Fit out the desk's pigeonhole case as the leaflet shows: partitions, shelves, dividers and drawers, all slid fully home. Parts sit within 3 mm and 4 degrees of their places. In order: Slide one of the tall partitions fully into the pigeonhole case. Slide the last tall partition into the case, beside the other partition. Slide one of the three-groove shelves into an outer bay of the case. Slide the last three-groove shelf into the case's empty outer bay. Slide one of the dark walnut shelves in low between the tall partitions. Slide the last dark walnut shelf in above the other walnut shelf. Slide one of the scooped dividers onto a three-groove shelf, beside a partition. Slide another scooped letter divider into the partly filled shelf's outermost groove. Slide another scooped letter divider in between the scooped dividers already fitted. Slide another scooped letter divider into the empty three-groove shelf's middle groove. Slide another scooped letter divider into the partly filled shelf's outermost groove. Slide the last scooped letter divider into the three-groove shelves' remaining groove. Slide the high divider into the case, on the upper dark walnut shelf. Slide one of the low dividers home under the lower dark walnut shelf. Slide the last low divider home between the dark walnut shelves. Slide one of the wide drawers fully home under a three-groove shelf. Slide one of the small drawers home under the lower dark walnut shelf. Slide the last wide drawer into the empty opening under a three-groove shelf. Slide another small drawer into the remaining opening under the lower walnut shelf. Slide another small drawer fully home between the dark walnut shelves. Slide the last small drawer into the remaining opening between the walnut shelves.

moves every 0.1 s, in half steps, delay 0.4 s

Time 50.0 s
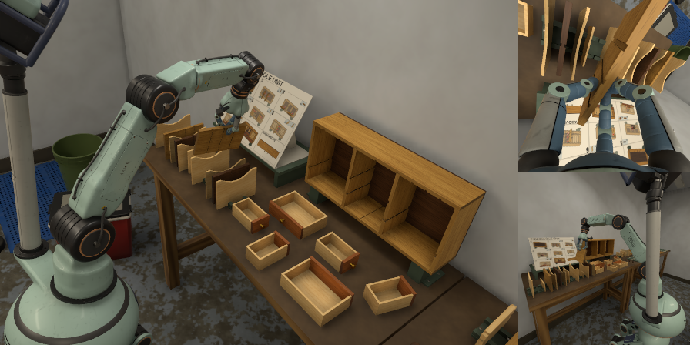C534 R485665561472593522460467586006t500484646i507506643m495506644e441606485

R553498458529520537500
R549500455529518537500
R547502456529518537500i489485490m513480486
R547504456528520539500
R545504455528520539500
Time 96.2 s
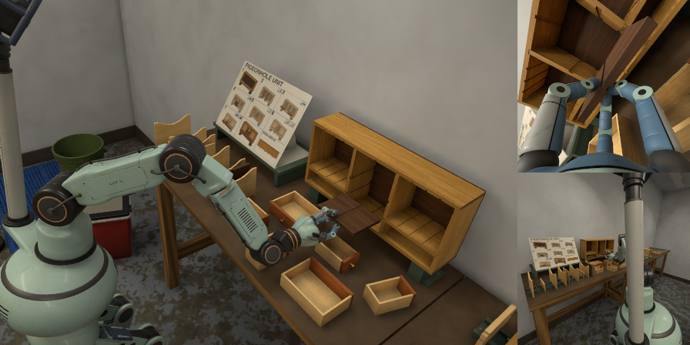C534 R569697485584492554508600502006t500485646i505508643m495507643e460638468

R505500504
R507500505501498498500
R507500505
R507498503501500496500
R505498504
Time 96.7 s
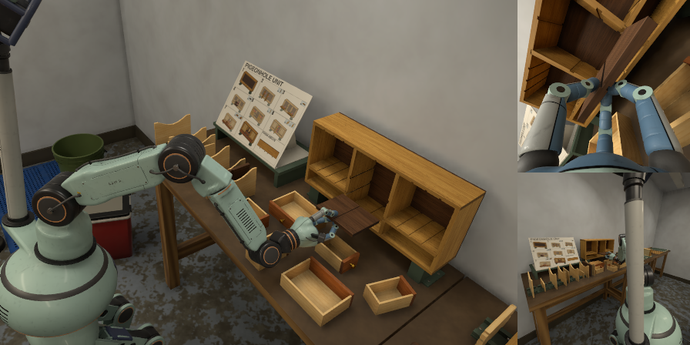C534 R569697485584492554508600502006t500485646i505508643m495507643e460638468

R505500504
hold
hold
R500498500
hold
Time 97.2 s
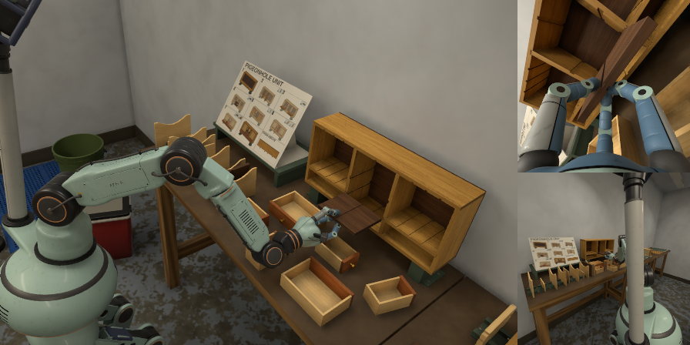C534 R571697486583490554510599503006t500485646i505508643m495507643e461640468

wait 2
R503500499
R504500501
R507500505
R510500508
R512500509
R512500509
R509500505
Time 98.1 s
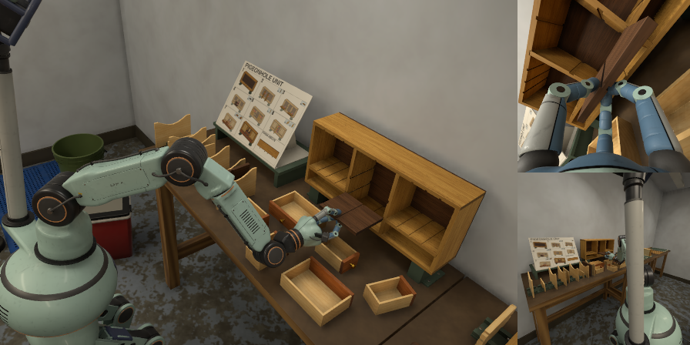C534 R572697486583490554510599503006t500485646i505508643m495507643e461640469

hold
hold
hold
R517498513
R533498526
